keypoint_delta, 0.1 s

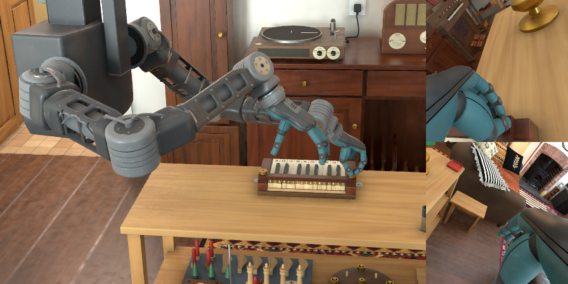R 174 673 1505, 0 100 0, 94 0 -35, 96, tips 15 -12 123, 21 106 124, 4 106 125, -13 107 122. L 387 941 1954, 1 100 0, -95 1 -31, 6, tips 24 -39 121, 23 -57 122, 7 -62 123, -10 -42 56. Base. Camera 1019, -2 39 92, 100 4 0

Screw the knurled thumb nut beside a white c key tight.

R500500500499500500499500500 L498504501505500502493500498t497470483i498510495m499516493r500499499 B500500500
